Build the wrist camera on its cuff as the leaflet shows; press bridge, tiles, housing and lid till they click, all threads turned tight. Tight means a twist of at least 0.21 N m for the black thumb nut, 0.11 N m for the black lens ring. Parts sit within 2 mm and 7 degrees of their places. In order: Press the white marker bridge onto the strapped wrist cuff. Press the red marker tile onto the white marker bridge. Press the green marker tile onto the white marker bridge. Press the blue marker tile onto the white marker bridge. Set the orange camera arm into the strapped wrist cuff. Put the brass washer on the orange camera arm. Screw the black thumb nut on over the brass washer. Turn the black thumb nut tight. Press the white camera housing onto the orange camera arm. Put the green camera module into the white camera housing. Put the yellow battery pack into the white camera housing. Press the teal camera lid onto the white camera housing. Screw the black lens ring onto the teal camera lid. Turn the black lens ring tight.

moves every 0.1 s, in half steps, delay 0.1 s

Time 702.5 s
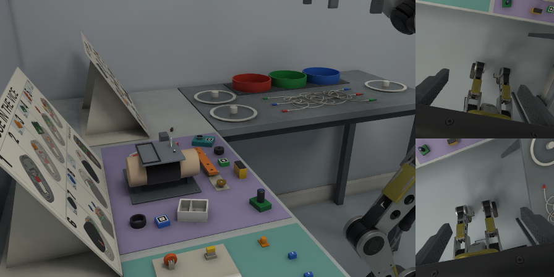C524 R568518487500600500476500597110e596475553 L583517419500600500476500597110e637475372

hold
B503500504
B511500515
B522501531
L497502497 B533501546
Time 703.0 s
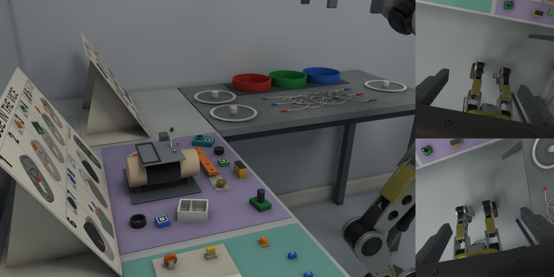C524 R564518482500600500472500596110e588475548 L582516414500600500472500596110e637475370

R498502495 B542502557
B548503565
R499500497 B551503571
L501500496 B552503573
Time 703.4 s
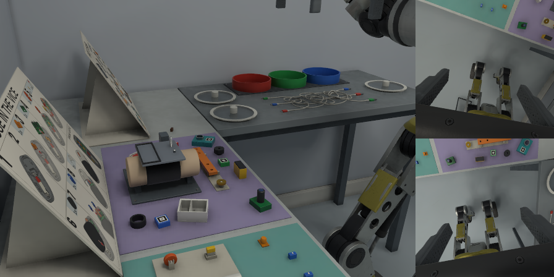C524 R547518459500600500457500590110e566475532 L576517395500600500457500590110e638475362

B551503571
B548503566
B541503557
L501500503 B533502546
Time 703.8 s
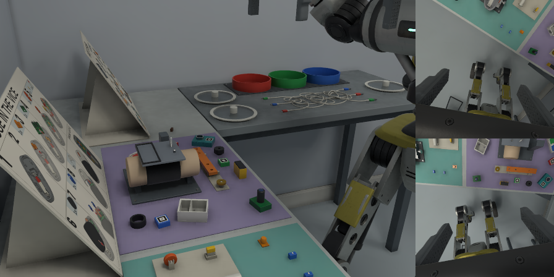C524 R531518424500600500438500578110e530475495 L574517368500600500438500578110e642475348

B522501532
B511500517
R500500504 L499498504
hold
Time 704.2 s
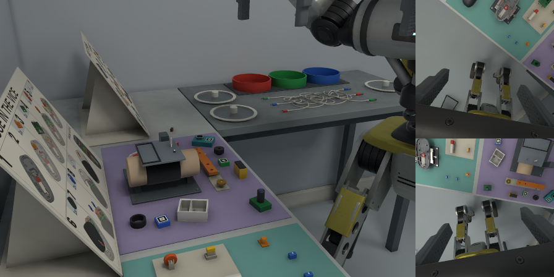C524 R529518414500600500433500574110e522475485 L574517361500600500433500574110e644475345

hold
hold
hold
R497500501
R493506502498504499500
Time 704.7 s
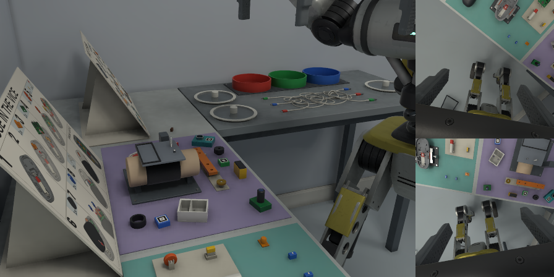C524 R529518415500600500433500574110e523475486 L574517361500600500433500574110e644475346

R482514504497512497500e480524508
R467524509498522495500e466542511
R454534515496530492500e459554519
R443544522495538492500e457566529
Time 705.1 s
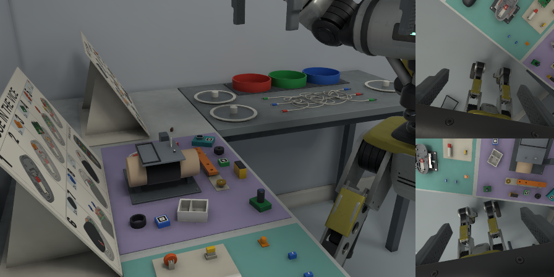C524 R525521416502600498440502580110e519480487 L574517361500600500433500574110e644475346

R432552528496548492500e458578538
R423560540496556492500e464584544
R419568551498564495500e472590554
R419574564501568496500e482590560
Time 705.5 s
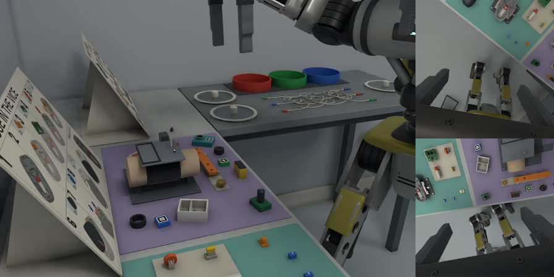C524 R509533423507600493476509597110e509501498 L574517361500600500433500574110e644475346

R421574575505570498500e494584564
R427572584506570500500e506570566
R437566590508568501500e514558565
R449556588509560503500e519546558
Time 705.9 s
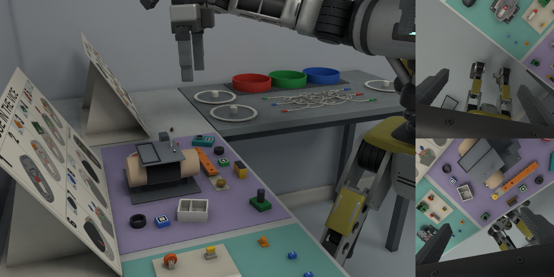C524 R492549440505600493528505596110e509516512 L574517361500600500433500574110e644475346

R458544578511552504500e519534547
R470532564509540503500e517522536
R481522546507526505500e512518526
R491512524503514503500e508510514
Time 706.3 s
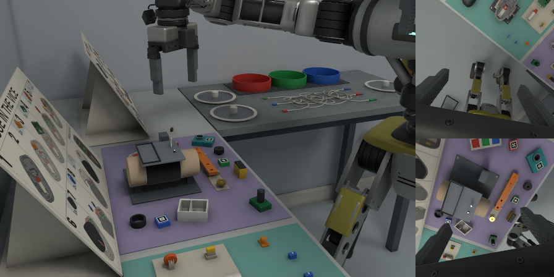C524 R485557454501600498558501582110e512521519 L574516361500600500433500574110e644475346

R497504508
hold
hold
hold
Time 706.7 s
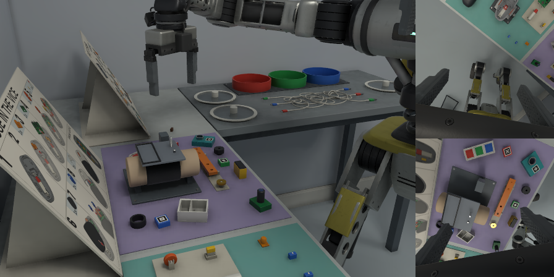C524 R484559458500600500563500578110e513523521 L574517361500600500433500574110e644475346

R496500505500510500460
R487502512500524500460
R477508521500540500460
R471520528500554500478
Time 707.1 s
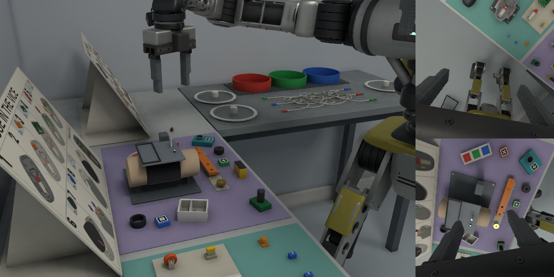C524 R482559459500600500571500570070e514523521 L574517361500600500433500574110e644475346

R464536534500570500500
R460550540500580500500
R456556544500584500500
R456556544500586500500
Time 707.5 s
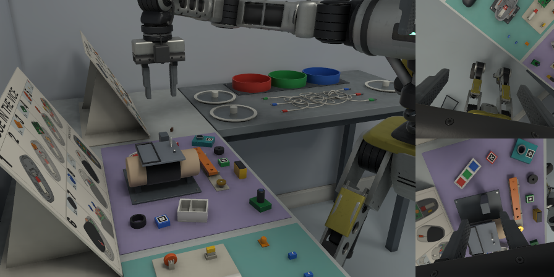C524 R473569468500600500599500516049e516525525 L574517361500600500433500574110e644475346

R454556543502586501500
R457558542502582501500
R464576534500568500500
R473592526499554502500
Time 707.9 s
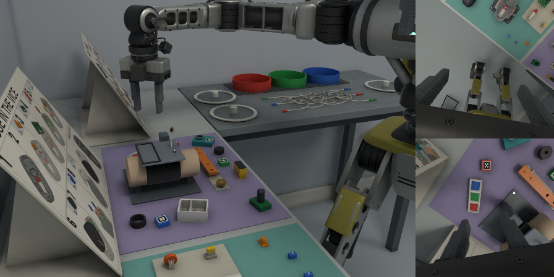C524 R465580476501600500593500463049e516526526 L574517361500600500433500574110e644475346

R483592517499536502500
R490580511500522500500
R493558506500512500500
R494540504499508502500
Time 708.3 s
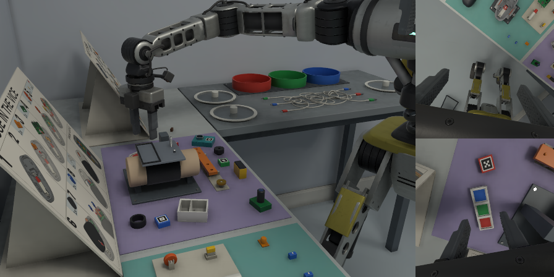C524 R461600480501600500581500441049e515530524 L574517361500600500433500574110e644475346

R497520501499504502500
Re498494499
hold
hold
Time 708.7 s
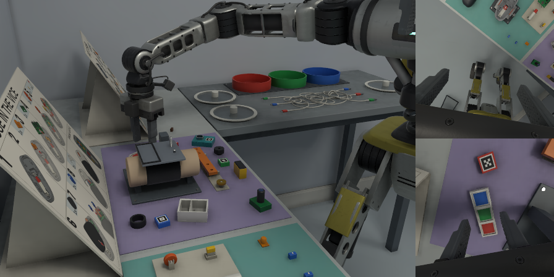C524 R461602480500600500580500440049e515530524 L574516361500600500433500574110e644475346

hold
R499514502
R499530502
R500534500
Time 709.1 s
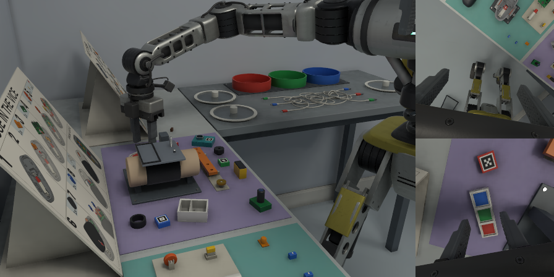C524 R461606480500600500580500440049e515530523 L574517361500600500433500574110e644475346

R500528500
R500516500
R502508501500502500460
R500502500500502500460
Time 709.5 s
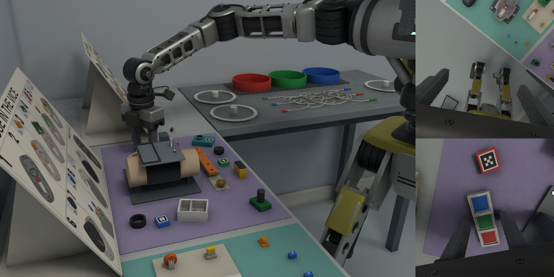C524 R461610480500600500580500439046e514531522 L574517361500600500433500574110e644475346

R500500500500500500469
hold
R500498500
R500488500
R501472496500498500500
R502454488500492500500
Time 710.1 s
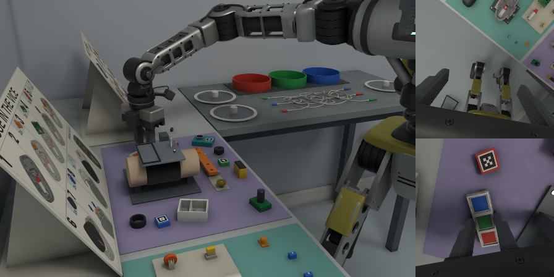C524 R461608480500600500579500439031e515531523 L574517361500600500433500574110e644475346

R505440476500486500500
R507426464500478500500
R508418454503470499500
R512418445503464499500
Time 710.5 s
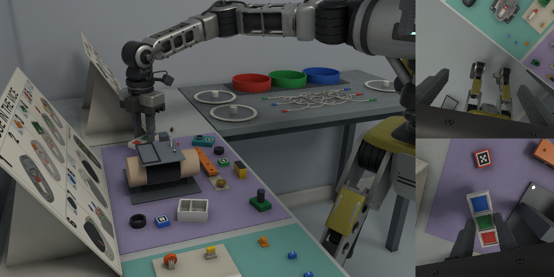C524 R462596475500600500585500448031e515529523 L574517361500600500433500574110e644475346

R515424437500460500500
R517444425498452499500
R517466413501444498500e473490447
R519484403501440498500e470492438
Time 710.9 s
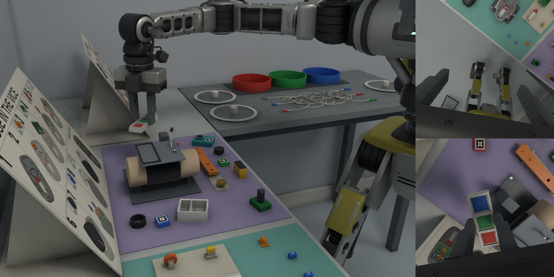C524 R465580459500600500598500481031e509526514 L574516361500600500433500574110e644475346

R521494403500440500500e473496435
R518508417500448500500e480502444
R512518432498458499500e486502452
R508526456498472499500e492506469
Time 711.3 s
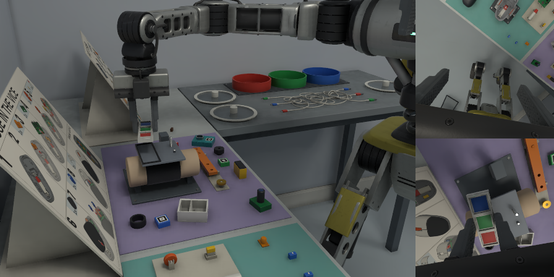C524 R469579442500600501598500518031e506526503 L574517361500600500433500574110e644475346

R506524477500484500500
R503514491
hold
R500502500
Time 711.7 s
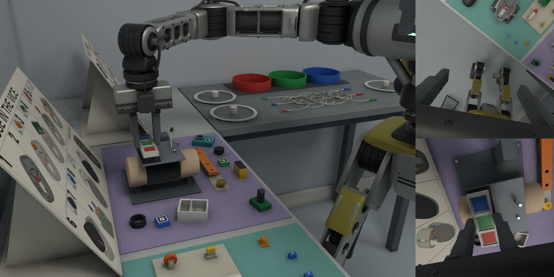C524 R470584436500600501595499532031e504527499 L574517361500600500433500574110e644475346

hold
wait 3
R499500502
hold
hold
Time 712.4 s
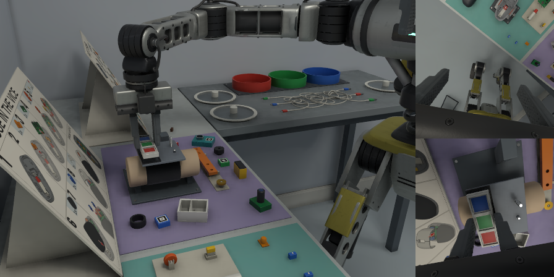C524 R470584436500600501595499532031e504527499 L574517361500600500433500574110e643475346

hold
R502502501
R502506501
R500510500
R498512499
R500510500499498502500
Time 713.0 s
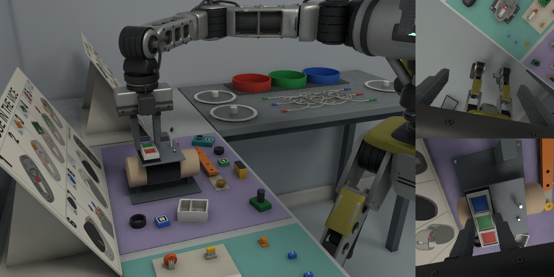C524 R470585436500600501595499532031e504528499 L574517361500600500433500574110e643475346

R500508500
R500512500
R502520501501500498500
R502528501
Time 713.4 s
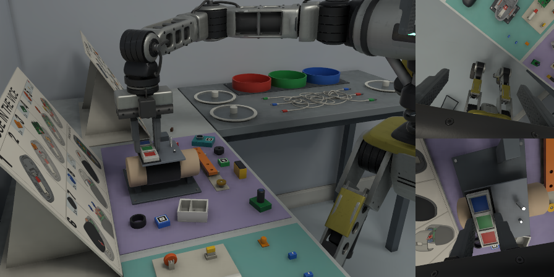C524 R470586436500600500595500533031e504528499 L575516361500600500433500574110e643475346

R501534503
R502534501
hold
hold
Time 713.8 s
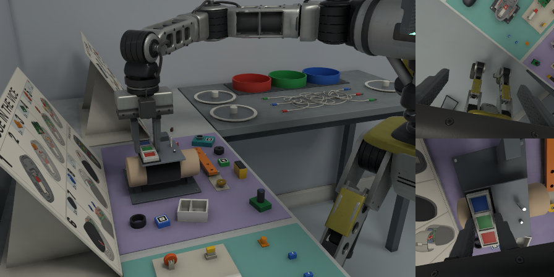C524 R470587436499600500595501532031e504528499 L575516362500600500433500574110e644475346

R502520501
R502508501
R502500501
R502496501
hold
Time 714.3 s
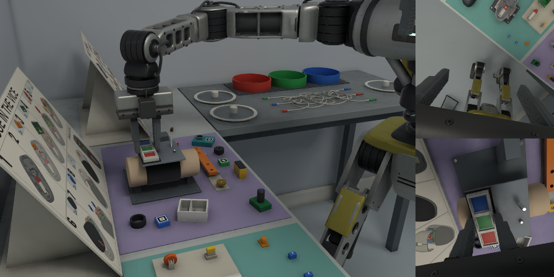C524 R470587436499600500595501532031e505528499 L574517361500600500433500574110e644476346

hold
R502494501501500498510
R502494501501500498508
hold
R500500500
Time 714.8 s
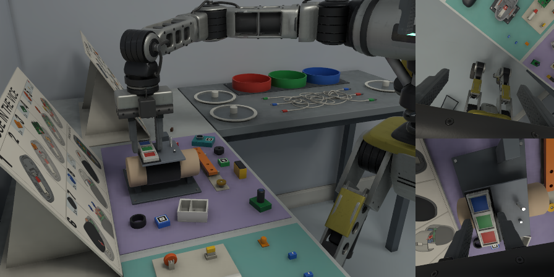C524 R470586436500600500595500532039e505528499 L574516361500600500433500574110e644475346

R499494502
R500482504500498500500
R502466518500494500500
R505454538500486500500
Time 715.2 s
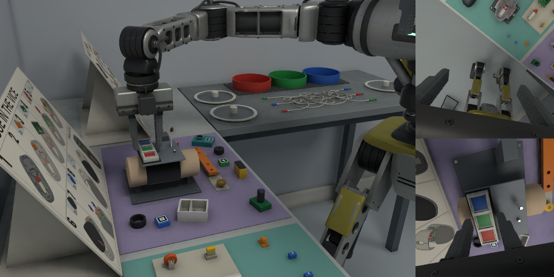C524 R470583437500600500594500533039e505527501 L574517361500600500433500574110e643475346

R510462565500478500500
R514486590500470500500
R514508605501466498500
R513518609501464498500
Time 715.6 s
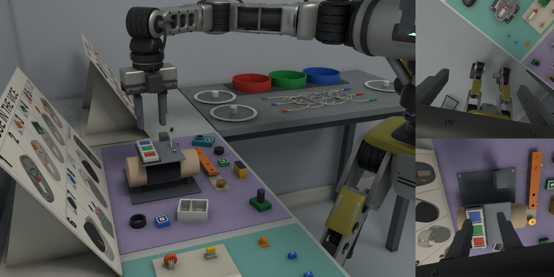C524 R472577449499600500588501547039e509526512 L574517361500600500433500574110e643475346

R514526607500462500500
R514534605500464500500
R513550598503468499500
R512564588503470499500
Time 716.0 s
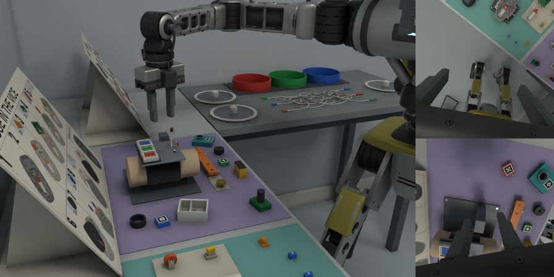C524 R475584475500600500570500571039e522527533 L574516361500600500433500574110e643475346

R511572574500474500500
R508568560500480500500
R506556543500486500500
R502540529500490500500
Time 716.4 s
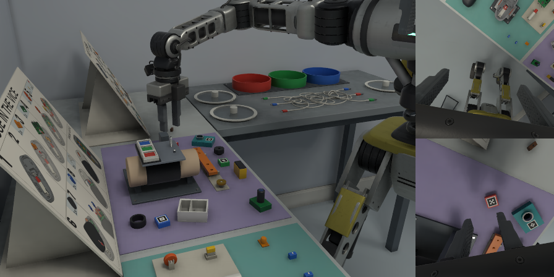C524 R477598490500600500557500582039e528526539 L574516361500600500433500574110e644475346

R502524518
R502510507500498500500
hold
hold
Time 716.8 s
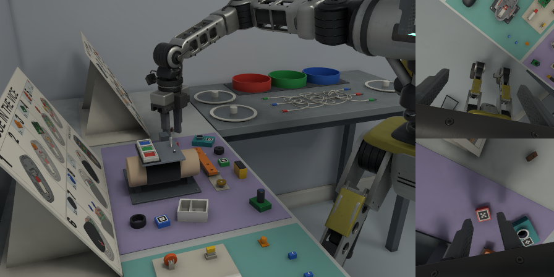C524 R478603493500600500554500584039e529526539 L574517361500600500433500574110e644475346

hold
hold
hold
R499500497
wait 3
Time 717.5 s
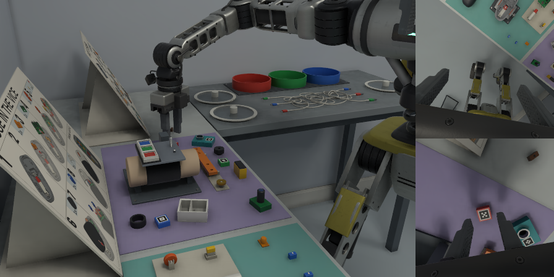C524 R478603493500600500554500584039e529526539 L574517361500600500433500574110e644475346

R500516500500498500500
R500532500500496500500
R500536500
R500530500
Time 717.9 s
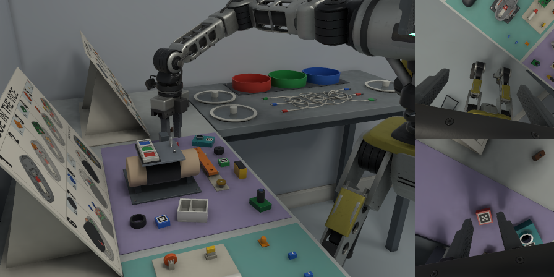C524 R478607493500600500552500585039e528526538 L574517361500600500433500574110e644475346

R500518500
R500508500500500500461
hold
hold
